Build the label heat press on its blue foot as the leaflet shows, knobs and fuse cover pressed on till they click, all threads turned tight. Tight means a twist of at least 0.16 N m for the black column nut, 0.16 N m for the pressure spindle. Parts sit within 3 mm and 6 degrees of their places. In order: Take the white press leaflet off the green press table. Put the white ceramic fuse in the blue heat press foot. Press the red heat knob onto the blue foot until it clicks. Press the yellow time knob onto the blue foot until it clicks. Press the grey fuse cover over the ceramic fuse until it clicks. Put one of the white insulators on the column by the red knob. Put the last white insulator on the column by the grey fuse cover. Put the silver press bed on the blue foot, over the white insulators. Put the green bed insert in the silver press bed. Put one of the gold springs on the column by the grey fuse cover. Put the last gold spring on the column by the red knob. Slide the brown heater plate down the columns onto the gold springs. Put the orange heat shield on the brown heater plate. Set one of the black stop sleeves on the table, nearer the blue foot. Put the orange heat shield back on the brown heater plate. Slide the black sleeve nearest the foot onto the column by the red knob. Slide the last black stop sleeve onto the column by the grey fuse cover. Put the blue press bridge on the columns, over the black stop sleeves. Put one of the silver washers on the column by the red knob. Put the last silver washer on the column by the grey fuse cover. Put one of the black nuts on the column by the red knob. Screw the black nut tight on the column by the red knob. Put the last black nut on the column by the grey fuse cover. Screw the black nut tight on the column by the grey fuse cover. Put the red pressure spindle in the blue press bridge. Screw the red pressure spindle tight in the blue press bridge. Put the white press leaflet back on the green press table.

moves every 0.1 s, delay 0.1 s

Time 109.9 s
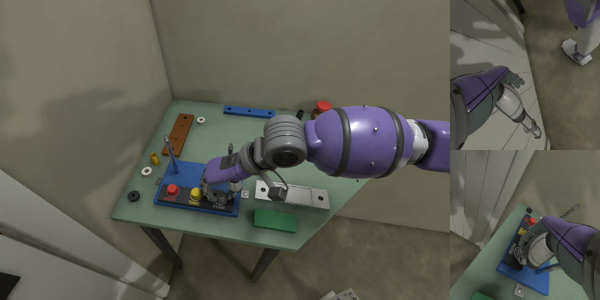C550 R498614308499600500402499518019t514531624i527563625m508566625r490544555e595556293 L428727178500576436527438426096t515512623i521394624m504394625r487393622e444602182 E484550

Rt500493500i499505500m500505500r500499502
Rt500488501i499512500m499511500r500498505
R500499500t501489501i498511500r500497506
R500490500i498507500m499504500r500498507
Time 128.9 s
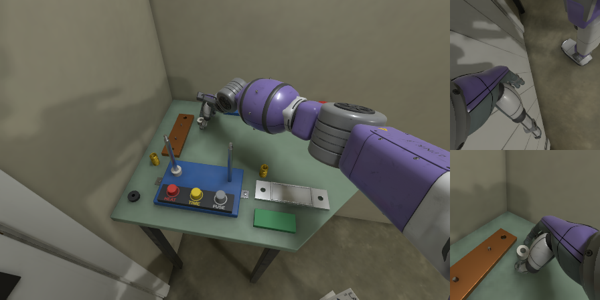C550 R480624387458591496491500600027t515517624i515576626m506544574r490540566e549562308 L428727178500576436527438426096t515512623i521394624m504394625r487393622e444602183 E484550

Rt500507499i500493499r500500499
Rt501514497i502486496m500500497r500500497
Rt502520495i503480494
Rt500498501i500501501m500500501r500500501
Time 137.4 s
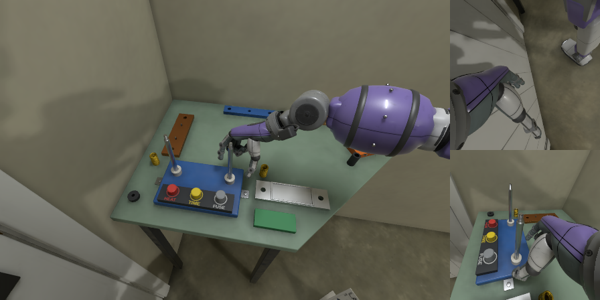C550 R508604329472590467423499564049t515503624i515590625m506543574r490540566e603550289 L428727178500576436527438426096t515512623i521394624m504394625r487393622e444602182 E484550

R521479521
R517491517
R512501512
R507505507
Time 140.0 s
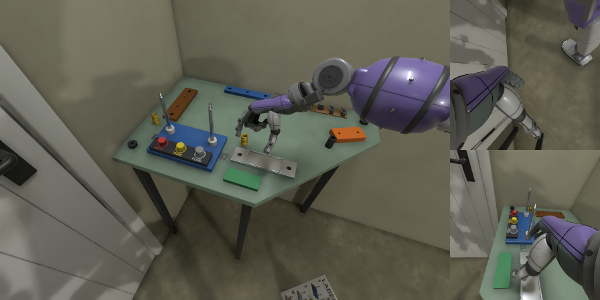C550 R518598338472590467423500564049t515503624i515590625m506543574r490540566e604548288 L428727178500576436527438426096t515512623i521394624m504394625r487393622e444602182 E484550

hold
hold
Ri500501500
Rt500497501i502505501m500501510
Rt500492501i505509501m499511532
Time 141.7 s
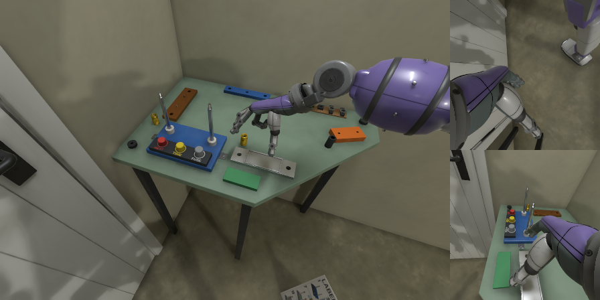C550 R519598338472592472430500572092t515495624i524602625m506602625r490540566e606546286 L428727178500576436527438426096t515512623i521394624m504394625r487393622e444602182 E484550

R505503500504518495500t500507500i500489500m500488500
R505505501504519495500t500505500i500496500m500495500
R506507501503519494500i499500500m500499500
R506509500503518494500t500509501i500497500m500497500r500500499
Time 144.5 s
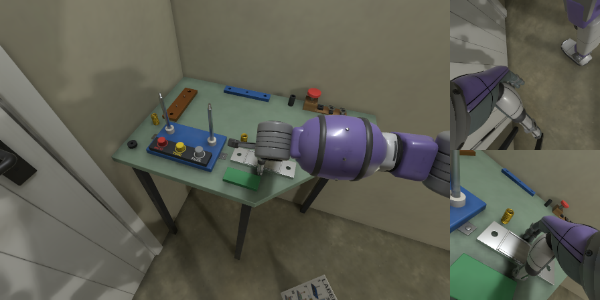C550 R529624341500600500533500594073t515503624i523591625m506590625r490540566e591563292 L428727178500576436527438426096t515512623i521394624m504394625r487393622e444602182 E484550

hold
Rt500504500i500498500m500497500
Rt500510500i500492500m500492500
Rt500513500i500488500m500488500
Rt500511500i500489500m500488500
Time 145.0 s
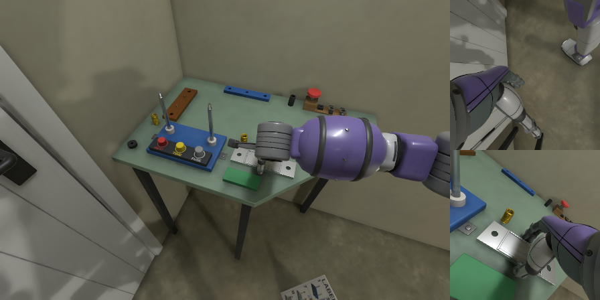C550 R529624341500600500533500594061t515509624i523586626m506585625r490540566e591563292 L428727178500576436527438426096t515512623i521394624m504394625r487393622e444602183 E484550

Rt500504500i500499500m500499500
Rt501515499i500496500m500496499r500500498
Rt502528495i499490499m500489497r500500497
Rt503535491i499484497m499484495r500500497
Rr500500497
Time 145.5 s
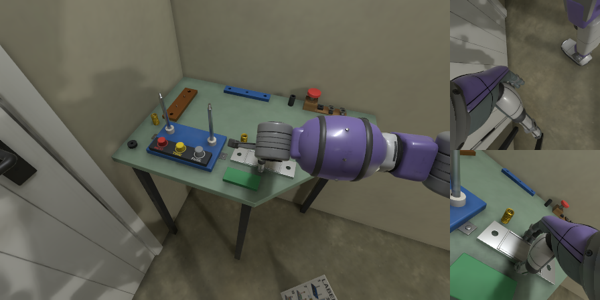C550 R529624341500600500533500594051t515515624i524581626m507581625r490541564e591563292 L428727178500576436527438426096t515512623i521394624m504394625r487393622e444602183 E484550

Rt503536490i499480497m499480495r500500497
Rr500500497
Rr500500497
Rt502535490i498481497m500481495r500501497
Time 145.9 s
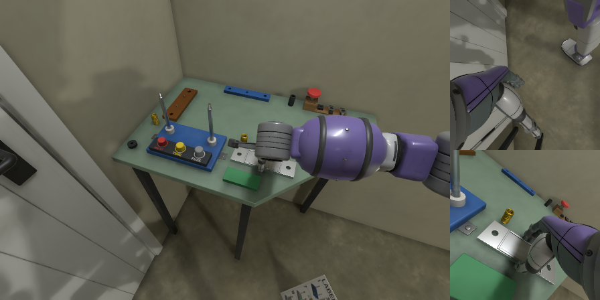C550 R529624341500600500533500594050t515515625i524580626m506580625r490541560e591563292 L428727178500576436527438426096t515512623i521394624m504394625r487393622e444602183 E484550

R500498500t502532491i498483497m500483495
R499490498t502530492i498484497m500484496r500501498
R497480495t502529493i499485498m499485496r500501498e502491504
R492473489
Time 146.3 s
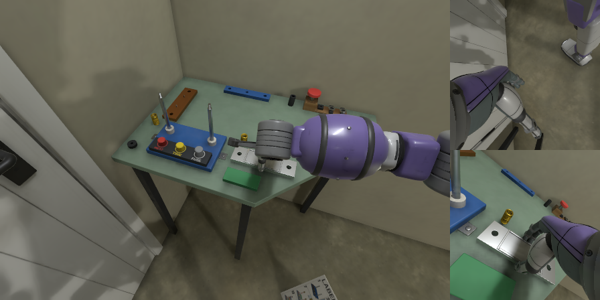C550 R528620340500600500533500594050t515515624i523580625m506580625r490542557e591562293 L428727178500576436527438426096t515512623i521394624m504394625r487393622e444602182 E484550

R487469483i499486498r500501499
R480463479
R477458479
R474455484e477492518
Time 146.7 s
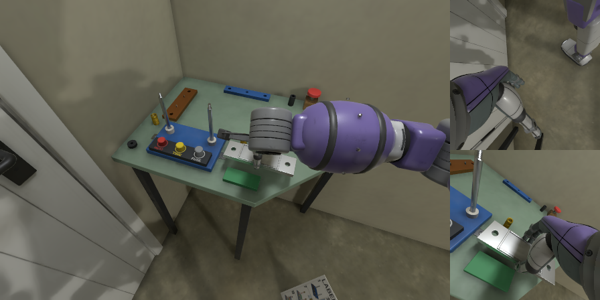C550 R522608333500600500533500594050t515515624i523580625m506580625r490543556e590560295 L428727178500576436527438426096t515512623i521394624m504394625r487393622e444602182 E484550

R472455492e472484523
R469456501e469471527
R469459508e469461527
R468460517e469454524
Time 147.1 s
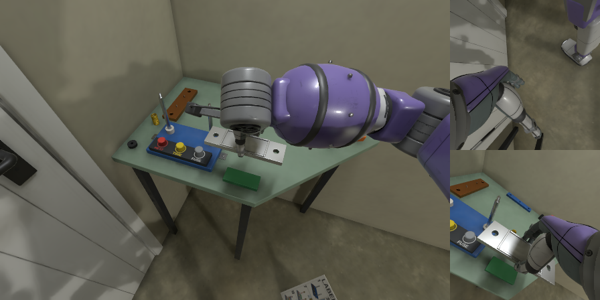C550 R510590331500600500533500594050t515515624i523580625m506580625r490543556e579554304 L428727178500576436527438426096t515512623i521394624m504394625r487393622e444602183 E484550

R468464525e469454519
R469470531e471455513
R469474535500500501500t501530493i499485498e470463509
R469479539e468477506
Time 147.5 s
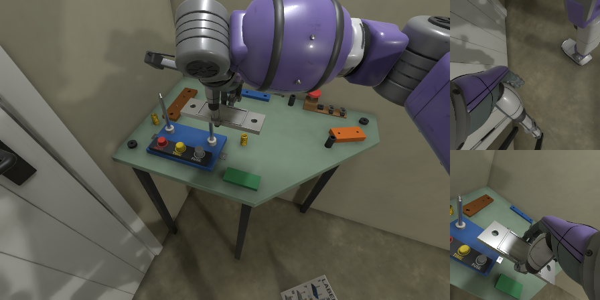C550 R495575344500600500534500594050t515515624i523580625m506580625r490543556e562531313 L428727178500576436527438426096t515512623i521394624m504394625r487393622e444602182 E484550

R469485541e466488504
R469492541e462494503
R468498539e459498501
R471506529501500500500e462502499
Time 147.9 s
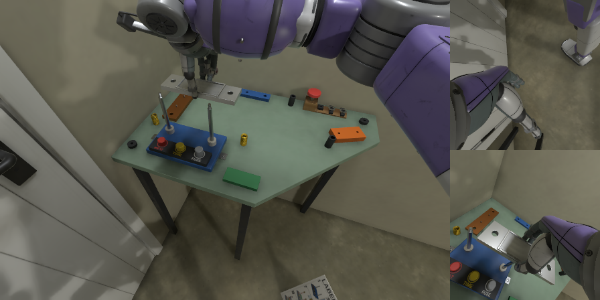C550 R484571359500600499534501594050t515515624i523580625m506580625r490543556e550527314 L428727178500576435527438426096t515512623i521394624m504394625r487393622e444602182 E484550

R475511518
R480517504
R485516496
R492510495
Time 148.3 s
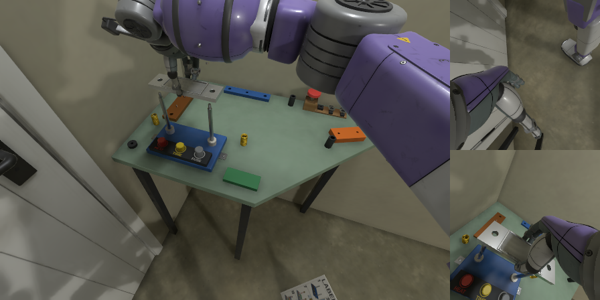C550 R474576365500600499534501594050t515515624i523580625m506580625r490543556e537529314 L428727178500576436527438426096t515512623i521394624m504394625r487393622e444602183 E484550

hold
hold
hold
R500502499
R499505498
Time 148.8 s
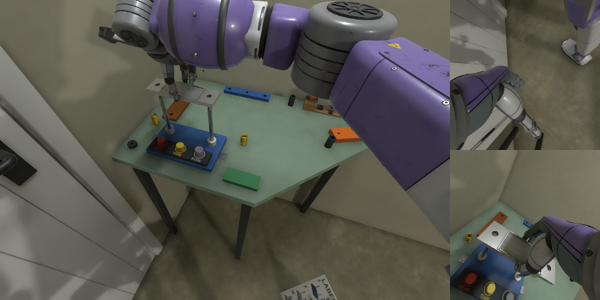C550 R473578365500600500534500594050t515515624i523580625m506580625r490543556e535531314 L428727178500576436527438426096t515512623i521394624m504394625r487393622e444602183 E484550

R500508499
R500510500
R500511500
R500511499
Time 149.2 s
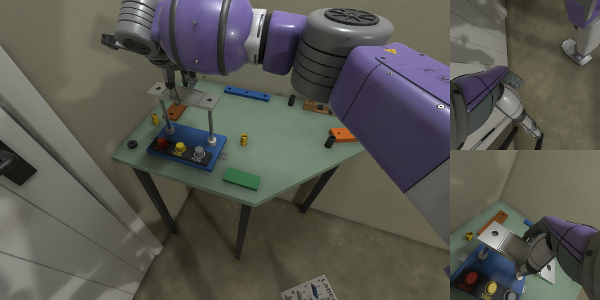C550 R472581364500600500534500594050t515515624i523580625m506580625r490543556e535533314 L428727178500576436527438426096t515512623i521394624m504394625r487393622e444602183 E484550

R500510499
R500512500
R500523500
R500533500e499516498
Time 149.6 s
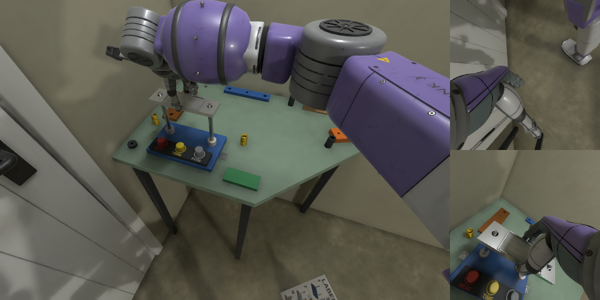C550 R472587364500600500534500594050t515515624i523580625m506580625r490543556e535536313 L428727178500576436527438426096t515512623i521394624m504394625r487393622e444602183 E484550

R500539500e497517498
R500538500e496517497
R500538499e496519496
R500536500e495518495
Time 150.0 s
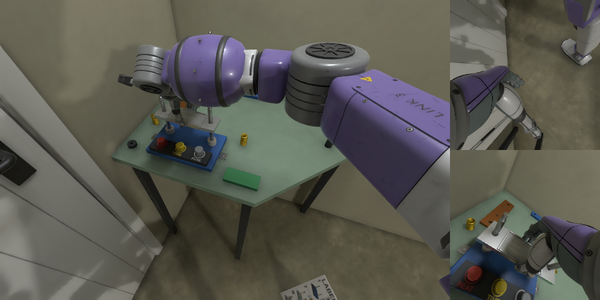C550 R472602364500600500534500594050t515515624i523580625m506580625r490543556e534543312 L428727177500576435527438427096t515512623i521394624m504394625r487393622e444602182 E484550

R500528500
R500515500
R500506499
hold
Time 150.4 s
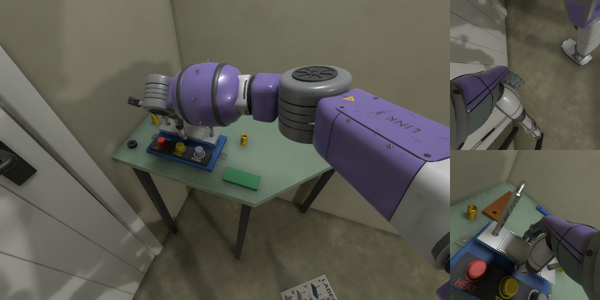C550 R472615364500600500534500594050t515515624i523580625m506580625r490543556e532550310 L428727178500576436527438426096t515512623i521394624m504394625r487393622e444602182 E484550

hold
R500500500t502523496i499489499m500489498
Rt500508499i500496499m500496499
Rt500499500i500501500m500501500
Rt500499500i500501500m500501500
Rt500499500i500502500m500502500
Rt500498500i500502500m500502500
Rt500494500i500506500m500506500r500499502
Rt500490500i500509500m500509500r500499505
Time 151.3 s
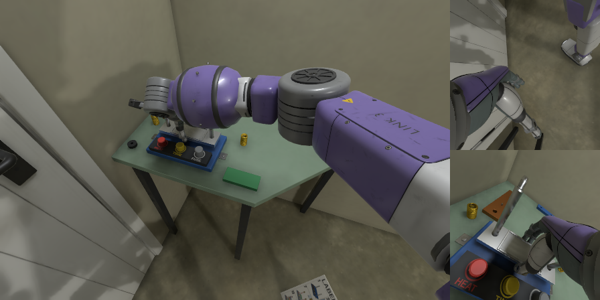C550 R472615364500600500534500594057t515512625i523583625m506583625r490543556e532550310 L428727178500576436527438426096t515512623i521394624m504394625r487393622e444602183 E484550

Rt500492500i500506500m500506500r500499505
Rt500496500i500502500m500502500r500499506
Rr500499505
Rt501500500r500499504
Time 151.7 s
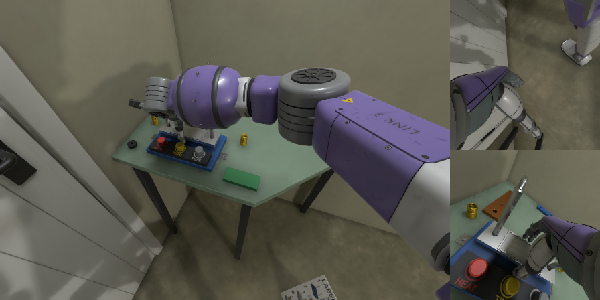C550 R472615364500600500534500594072t514504625i523591625m506590625r490541562e532550310 L428727178500576436527438426096t515512623i521394624m504394625r487393622e444602183 E484550

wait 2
Rr500500501
hold
R500497500
R500487500
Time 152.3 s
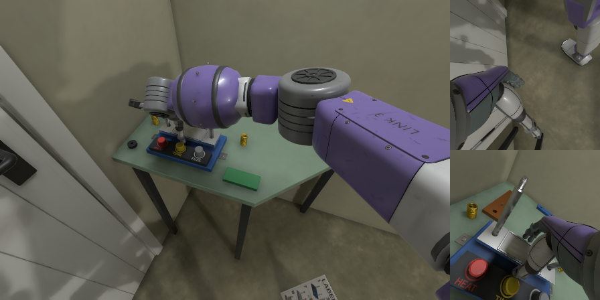C550 R472615364500600500534500594071t515504625i523590626m506590625r490540566e532550310 L428727178500576436527438426096t515512623i521394624m504394625r487393622e444602183 E484550

R501474499
R504460496
R507449494e516472508
R510444491e518469507
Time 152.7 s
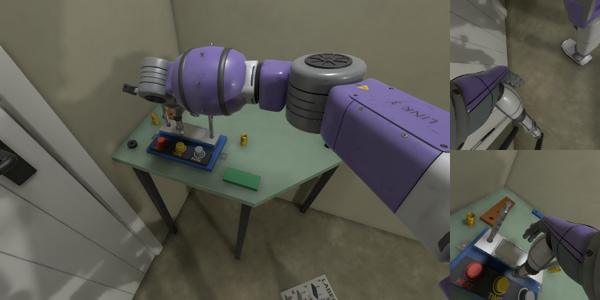C550 R473602363500600500533500594071t515504625i523590626m506590625r490540566e535545312 L428727178500576436527438426096t515512623i521394624m504394625r487393622e444602183 E484550

R513444488e519471505
R516446485e523473503
R520449482e525475502
R526456477e529479501
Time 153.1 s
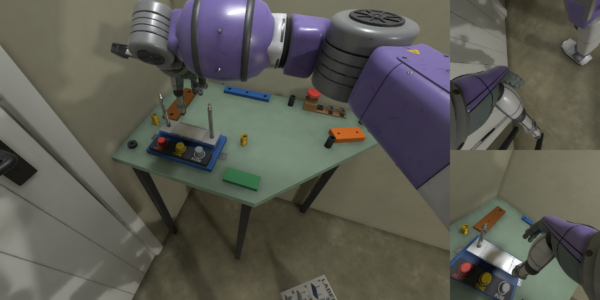C550 R479579358499600501533500594071t515504625i523590626m506590625r490540566e543533314 L428727178500576436527438426096t515512623i521394624m504394625r487393622e444602183 E484550

R530467472e532479499
R533485469e535476496
R534504469499501500500e535482494
R533524470e534499494
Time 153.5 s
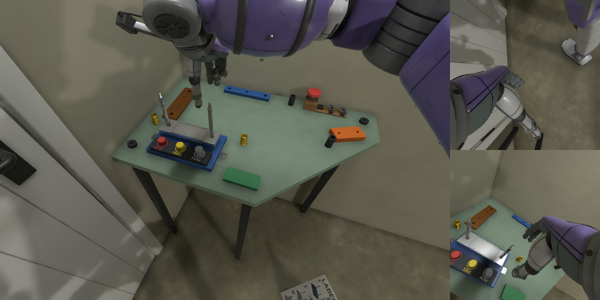C550 R494569344499600501534499594071t515504625i523590626m506590625r490540566e561522313 L428727178500577436527438426096t515512623i521394624m504394625r487393622e444602182 E484550

R530539473e529515495
R525547477e523523495
R521550480e517526495
R517552483e513526496
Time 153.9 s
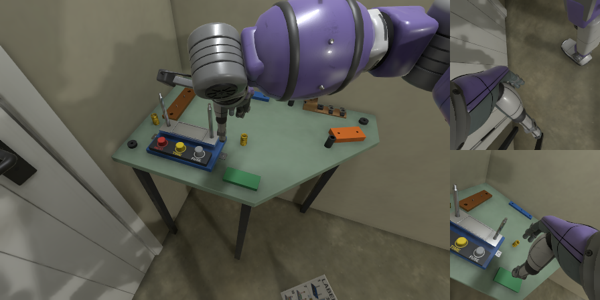C550 R504585335499600500534500594071t515504625i523590626m506590625r490540566e570528312 L428727178500577436527438426096t515512623i521394624m504394625r487393622e444602183 E484550

R515553485e509527496
R513550488e507524496
R510543491
R508537493
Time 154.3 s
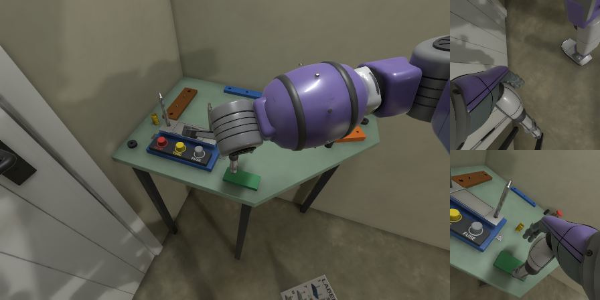C550 R510606329499600500534500594071t515504625i523590626m506590625r490540566e574538310 L428727178500576436527438426096t515512623i521394624m504394625r487393622e444602182 E484550

R506529495
R503517497
hold
hold
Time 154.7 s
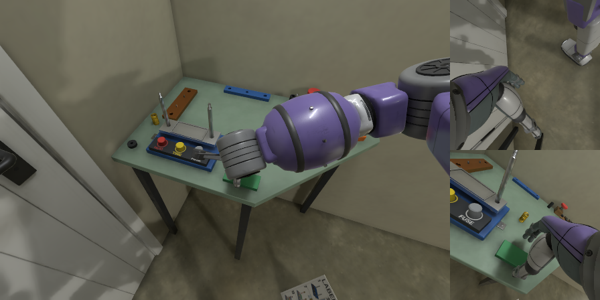C550 R512616327499600500534500594071t515504625i523590626m506590625r490540566e575545308 L428727178500576436527438426096t515512623i521394624m504394625r487393622e444602182 E484550

hold
R500505499t500504500i500496500m500495500
R500510499500501500500
R500508499i500496500
R500504500t500504500m500498500
